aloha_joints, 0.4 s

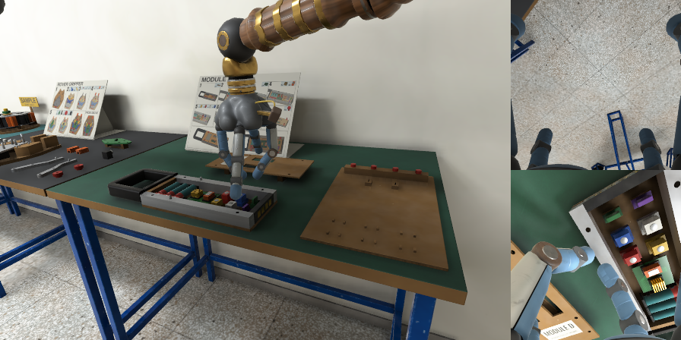R joints 52 69 -112 116 61 -82 -34, 535 -177 63, -1 -2 -100, -26 97 -2, 13, tips 0 -16 179, 136 0 166, 0 16 179, -141 0 162. L joints 30 76 89 92 -76 -91 -32, 250 868 216, 0 0 -100, 0 -100 0, 195, tips 0 110 179, 110 0 179, 0 -110 179, -110 0 179. Torso joints 459. Base. Camera -25 -467 306, 84 41 -35, 42 -91 -6
[0.531, 1.321, 1.555, 1.610, -1.320, -1.595, -0.566, 1.00, 0.000, 0.110, 0.179, 0.110, 0.000, 0.179, 0.000, -0.110, 0.179, -0.110, 0.000, 0.179, 0.905, 1.201, -1.961, 2.021, 1.058, -1.430, -0.598, 0.07, 0.000, -0.016, 0.179, 0.136, 0.000, 0.166, 0.000, 0.016, 0.179, -0.141, 0.000, 0.162, 0.459, 0.000, 0.000, 0.000]

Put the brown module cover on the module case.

[0.532, 1.322, 1.555, 1.612, -1.321, -1.596, -0.568, 1.00, 0.000, 0.110, 0.179, 0.110, 0.000, 0.179, 0.000, -0.110, 0.179, -0.110, 0.000, 0.179, 0.757, 1.252, -1.895, 1.811, 1.166, -1.351, -0.963, 0.06, 0.000, -0.016, 0.178, 0.142, 0.000, 0.161, 0.000, 0.017, 0.179, -0.145, 0.000, 0.158, 0.458, 0.000, 0.000, 0.000]
